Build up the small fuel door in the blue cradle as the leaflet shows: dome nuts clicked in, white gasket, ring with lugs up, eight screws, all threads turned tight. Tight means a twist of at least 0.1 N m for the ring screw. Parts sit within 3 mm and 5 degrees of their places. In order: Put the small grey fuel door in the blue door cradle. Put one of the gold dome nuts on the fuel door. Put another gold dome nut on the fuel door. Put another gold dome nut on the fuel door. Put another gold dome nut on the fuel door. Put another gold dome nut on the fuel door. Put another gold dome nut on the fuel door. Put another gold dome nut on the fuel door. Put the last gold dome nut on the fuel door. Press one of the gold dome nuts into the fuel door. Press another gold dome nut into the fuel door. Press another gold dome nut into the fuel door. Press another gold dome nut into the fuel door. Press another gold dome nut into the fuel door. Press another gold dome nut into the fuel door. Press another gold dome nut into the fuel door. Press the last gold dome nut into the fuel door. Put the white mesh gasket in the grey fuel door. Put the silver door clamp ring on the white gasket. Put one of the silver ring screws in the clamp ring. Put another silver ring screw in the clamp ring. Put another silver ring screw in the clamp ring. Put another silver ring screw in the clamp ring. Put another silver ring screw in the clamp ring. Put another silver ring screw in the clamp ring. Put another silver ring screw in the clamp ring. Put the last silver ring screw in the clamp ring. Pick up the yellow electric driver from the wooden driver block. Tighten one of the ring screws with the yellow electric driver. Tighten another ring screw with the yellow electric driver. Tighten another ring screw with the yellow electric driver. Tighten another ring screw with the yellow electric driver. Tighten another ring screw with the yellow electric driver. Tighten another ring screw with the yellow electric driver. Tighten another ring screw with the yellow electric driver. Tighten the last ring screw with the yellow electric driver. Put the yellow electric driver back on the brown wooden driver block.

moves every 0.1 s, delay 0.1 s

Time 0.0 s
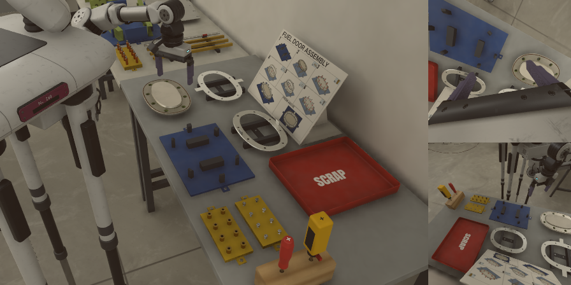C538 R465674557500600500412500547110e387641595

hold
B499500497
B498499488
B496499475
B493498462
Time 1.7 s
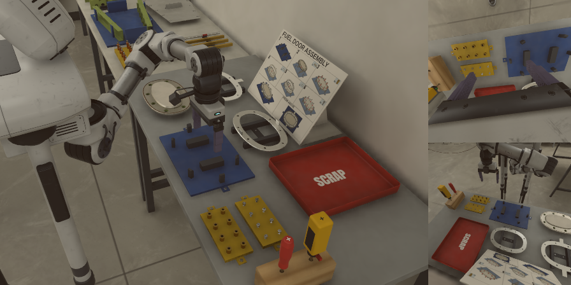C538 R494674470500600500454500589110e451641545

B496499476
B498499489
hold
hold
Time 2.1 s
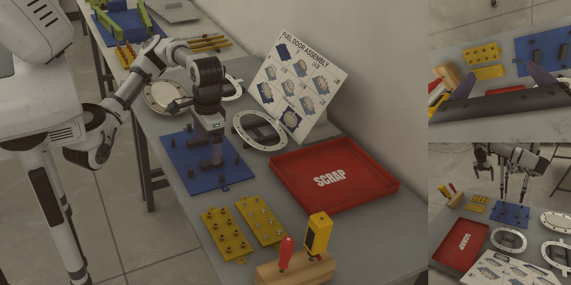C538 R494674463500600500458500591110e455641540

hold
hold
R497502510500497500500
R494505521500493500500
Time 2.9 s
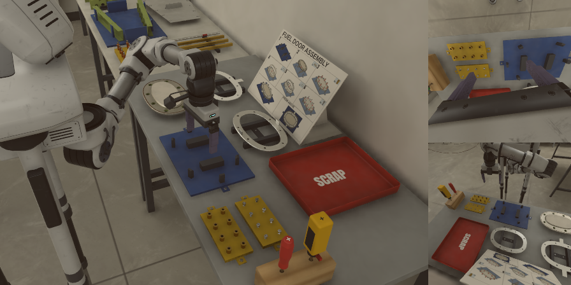C538 R488678482500600500440500580110e438648551

R484511551500484500500e437500515
R484511551501484500500e441502510
R484512551501484501500e442499504
R485512551500484501500e445501501
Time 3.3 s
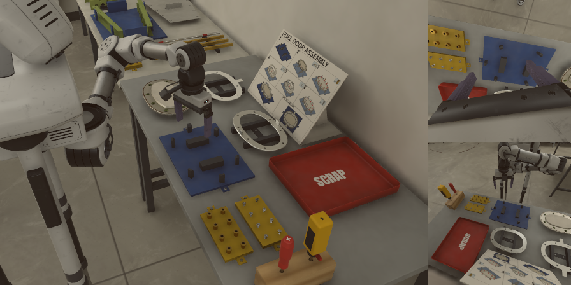C538 R481684504500600500423500564110e412649556

R485511551500484500500e452509501
R485511551501484500500e455505497
R485512551501484500500e456497491
R484511551501484500500e461500491
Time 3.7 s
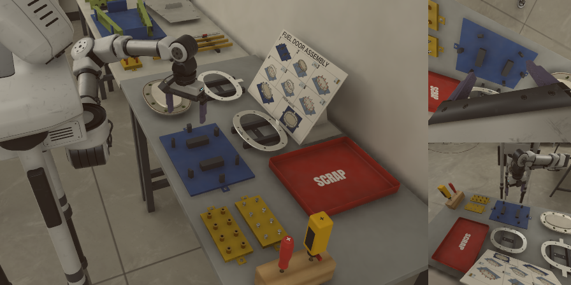C538 R474689526500600500410500543110e392650554

R484511551500484500500e469508494
R485511551500484500500
R485512551501484500500
R484511551501484500500
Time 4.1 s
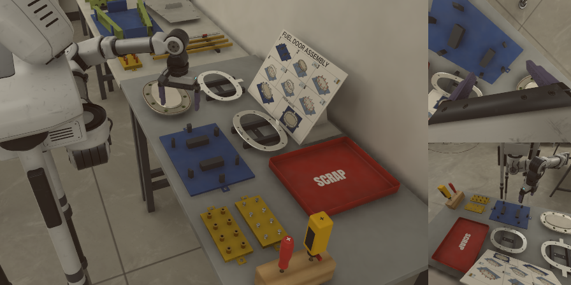C538 R467693548500600500402500521110e380655552

R484511551500484500500
R485511551500484500500
R485512551501484500500
R485512551501484500500
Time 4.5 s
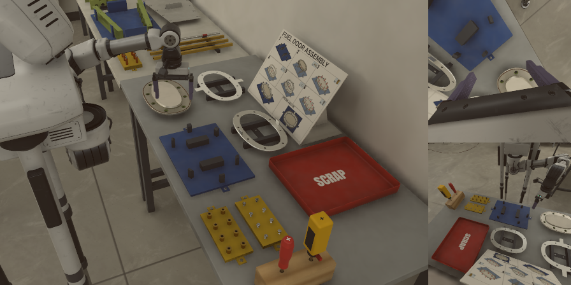C538 R460698570500600499400500497110e374659551

R485511551501484500500
R486511551501484500500
R486511551500484500500
R486512550500484500500
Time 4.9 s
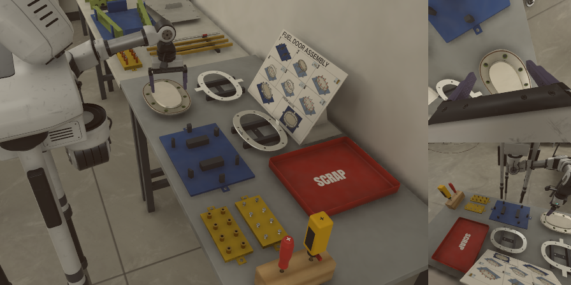C538 R453703592500600499404500473110e375661552

R487516546501485500500
R490519538501488500500
R495521524501493500500
R498521510
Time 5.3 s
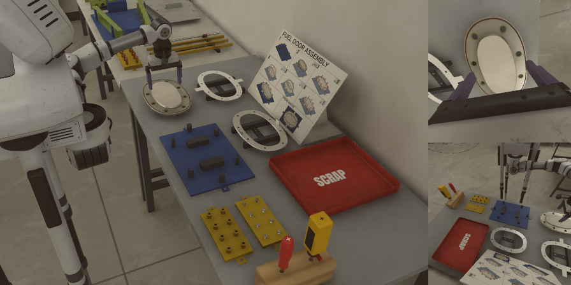C538 R448711608500600499410499457110e378665554

R501513502
R501504500
hold
hold
R504500497
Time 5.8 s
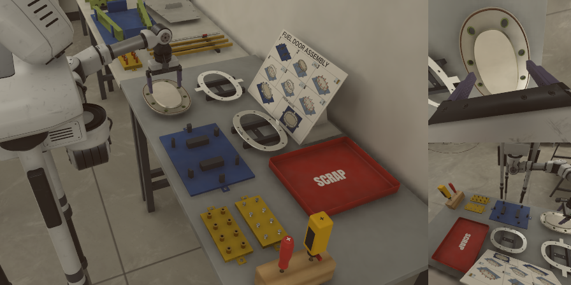C538 R448715608500600500410500457110e377667554

R507500495500501500500
R508500495500502500500
R508500495
hold
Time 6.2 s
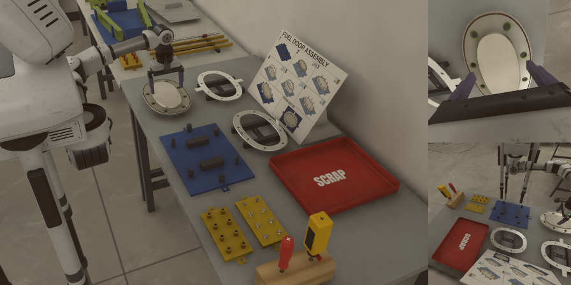C538 R451715606500600500409500458110e379667554

hold
hold
R500508500
R500516500
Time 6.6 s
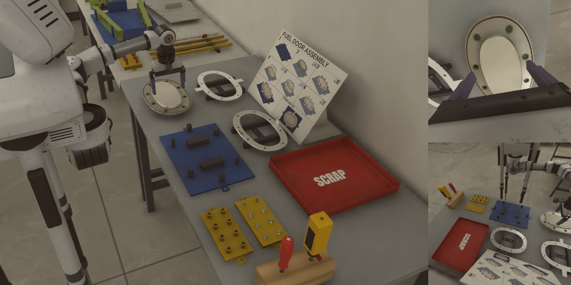C538 R452715606500600500409500458110e379667555

R500519500
R500518500
R500515500
R500511500
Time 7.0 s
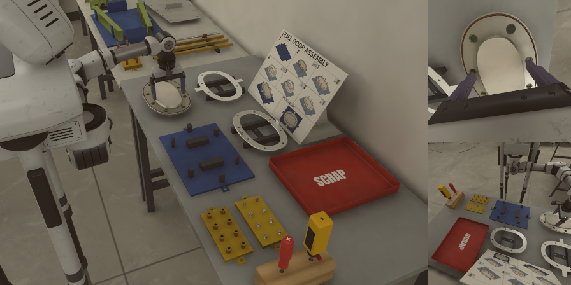C538 R451723606500600500409500458110e378671555

R500508500
R500507500
hold
hold
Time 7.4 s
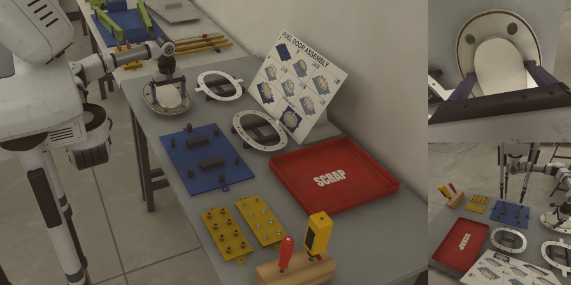C538 R451726606500600500409500458110e378672555

R500501500500501500460
R500501500500501500460
R500502500500500500460
hold
R500502500500500500490
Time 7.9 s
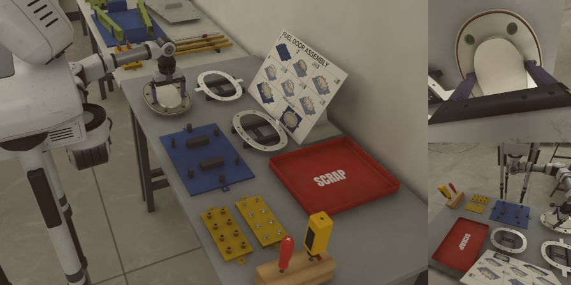C538 R452726606500600500409500459108e378672555

R500502500500500500490
R500502500500500500490
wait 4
R500496500
R500489500
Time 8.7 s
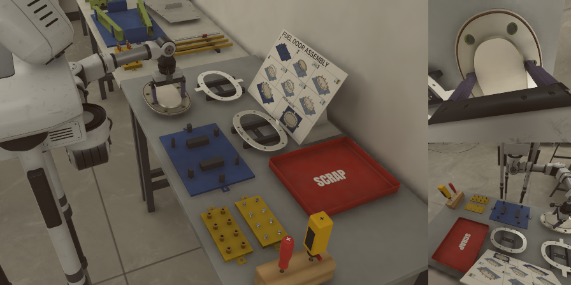C538 R451726606500600500409500459108e378672555

R501476498
R503468493
R510471479
R516483466
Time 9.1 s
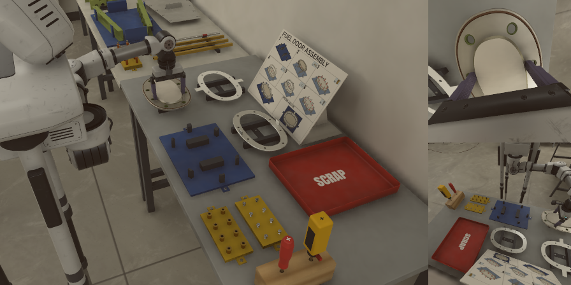C538 R453717603500600499409500459108e378667554

R520493458
R520497455
R521497454
R522497453
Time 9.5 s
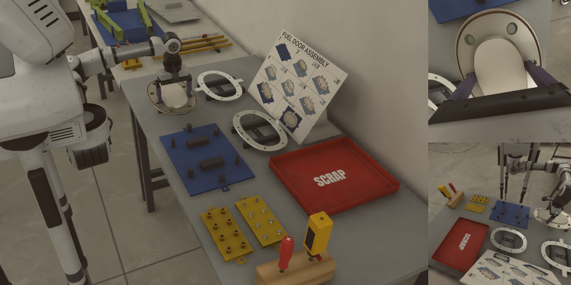C538 R461715586500600499409500459108e378665554

R522497453
R521497454
R521497454
R522498454
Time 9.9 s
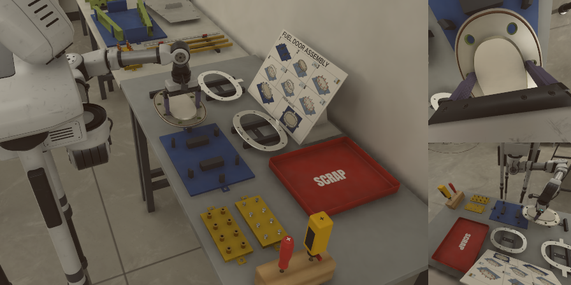C538 R471715566500600499409500458108e383664555

R521498454
R521497454
R521497454
R522497454
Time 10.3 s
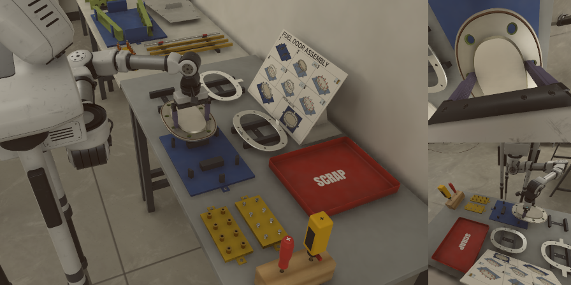C538 R480715546500600499409500458108e393661558

R521497454
R521497454
R521497455
R519498458
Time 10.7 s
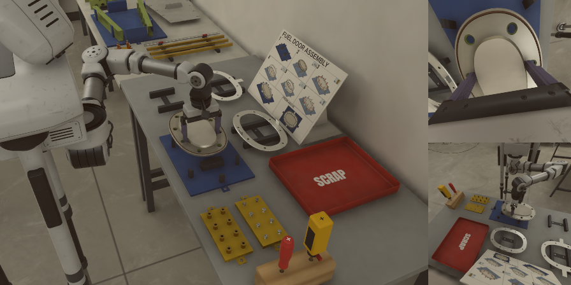C538 R490715526500600499409500458108e408658559

R514502470
R508506483
R503504493501500500500
hold
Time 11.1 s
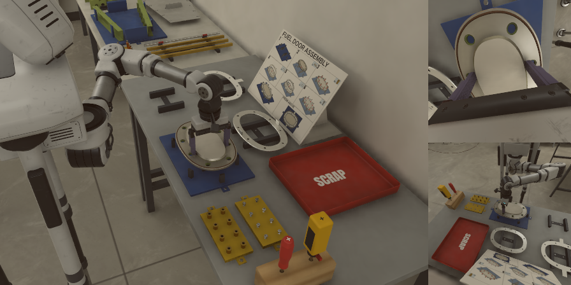C538 R495718515500600499409500459108e416657558

hold
hold
R500497501502500501500
hold
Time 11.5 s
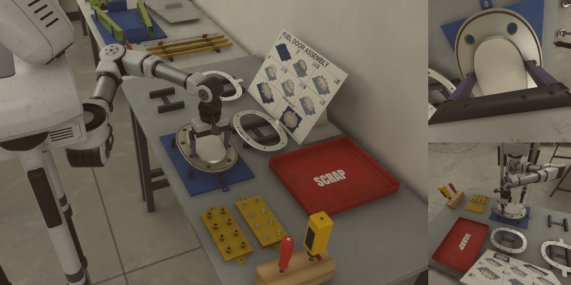C538 R495718515500600500409500459108e416657558

R499499502
R497503505
R496506507
R496506507
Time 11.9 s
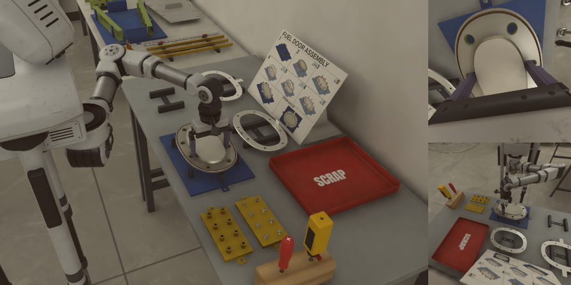C538 R494720517500600500409500459108e415658559

R497505506
R499505503
R500505500502500501500
R500505500
